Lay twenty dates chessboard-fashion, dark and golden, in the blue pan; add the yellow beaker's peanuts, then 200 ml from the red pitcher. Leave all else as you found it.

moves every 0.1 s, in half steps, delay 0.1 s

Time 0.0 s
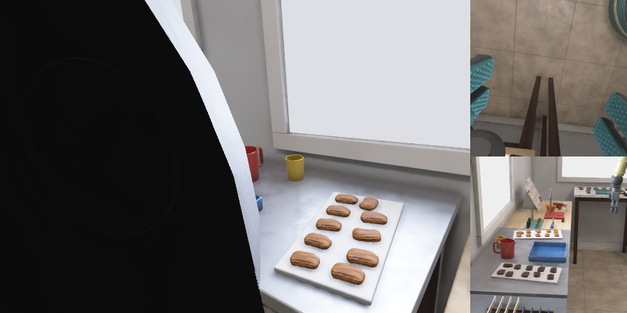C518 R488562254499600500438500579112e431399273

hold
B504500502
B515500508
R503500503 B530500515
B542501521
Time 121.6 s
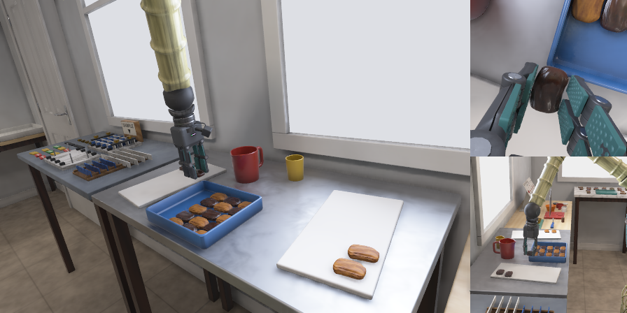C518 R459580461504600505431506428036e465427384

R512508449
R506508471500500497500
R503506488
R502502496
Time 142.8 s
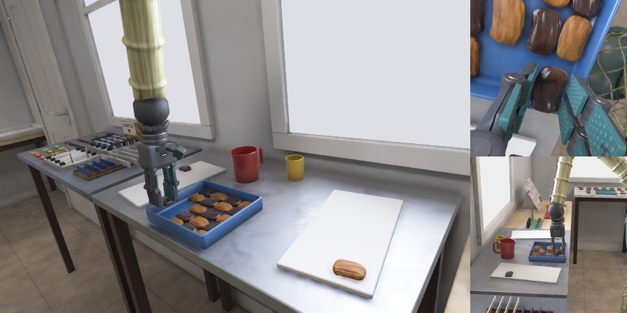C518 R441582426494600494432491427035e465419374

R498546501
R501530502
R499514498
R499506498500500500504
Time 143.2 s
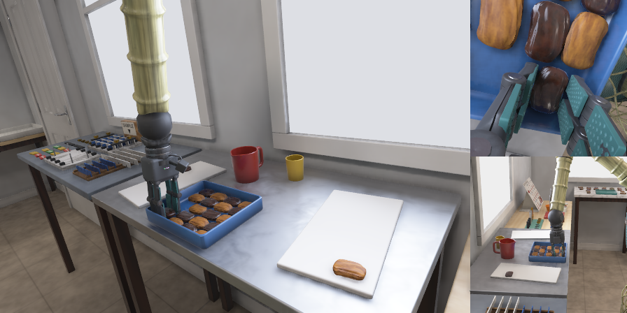C518 R441591426494600494432491427035e464424382

hold
hold
hold
hold
hold
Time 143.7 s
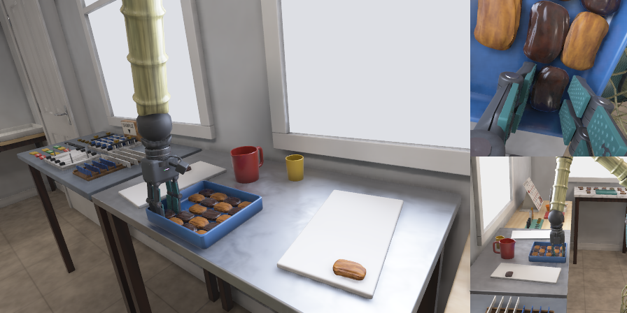C518 R441591426494600493432491427039e464424382

R500458500
R503424498e510454436
R521434482502502499500e518460430
R544466465502500499511e527478438
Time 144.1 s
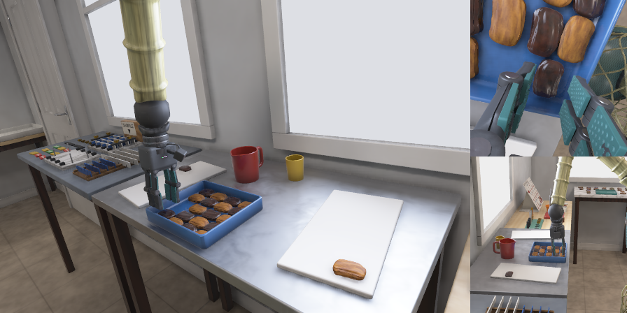C518 R442581425494600494432492427039e464419376

R564488453e535490437
R577496443499500498500e542496432
R581498438500502497500e541498428
R581498438e538498427
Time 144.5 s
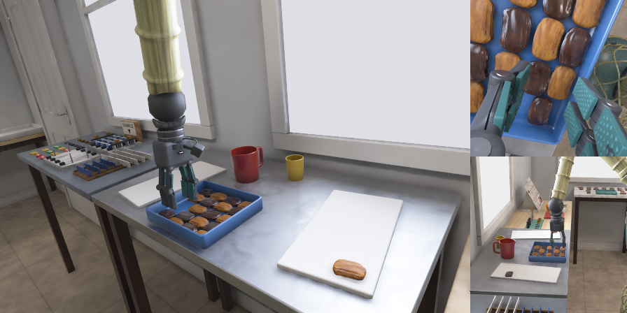C518 R457579414495600495432493427050e472416361

R581500438500500497500e537500426
R582500440500500497500e534502425
R582500440500500497500e532504425
R581500438500500497500e530506423
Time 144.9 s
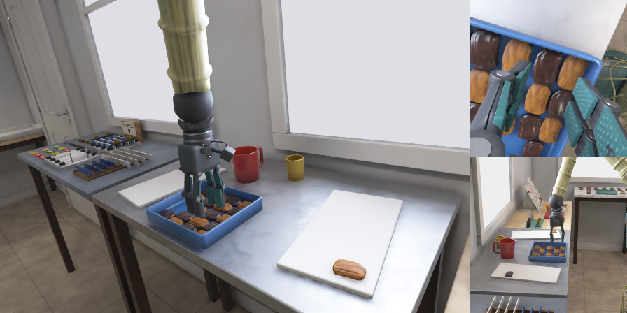C518 R475579401496600496432494427050e481417344

R581500438500500497500
R582500440
R582502440500500497500
R582502440502500496500
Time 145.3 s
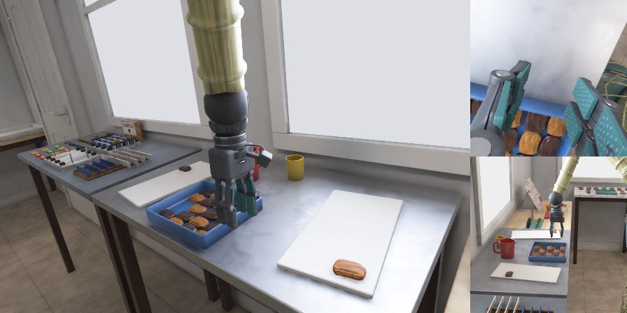C518 R493579387496600497432495427050e488419325

R582502440e522518422
R582502440500502497500e521524420
R582504440e516524427
R582504440500500497500e512524432
